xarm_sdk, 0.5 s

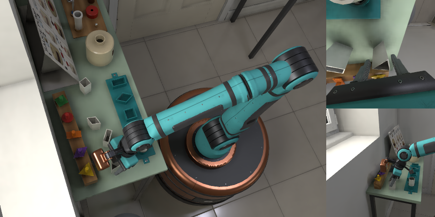R 572 -183 57, 37 -7 -92, 19 98 0, 58. Camera 823 25 1401, -37 -17 -91, -70 69 16
arm.set_servo_cartesian([571.5, -183.3, 56.7, 179.7, 22.4, 169.1])
arm.set_gripper_position(447)

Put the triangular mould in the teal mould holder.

arm.set_servo_cartesian([571.6, -183.3, 56.7, 179.7, 22.4, 169.1])
arm.set_gripper_position(236)
